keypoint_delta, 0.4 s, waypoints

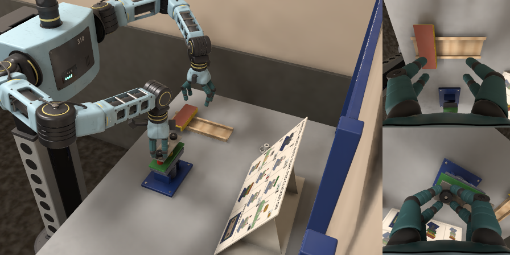R -92 876 956, 0 100 0, -3 0 100, 13, tips 18 -15 131, 19 15 131, -19 15 131, -19 -15 131. L 37 885 1270, 0 100 0, 90 0 -44, 70, tips 19 43 131, 19 -43 131, -19 -43 131, -19 43 131. Base. Camera 1035, 1 63 78, 100 -1 0

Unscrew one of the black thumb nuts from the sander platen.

R501499500484501508515501492t500500500i500500500m500500500r500499500 L500500500504500498496500502t500501500i500499500m500499500r500500500 B500500500
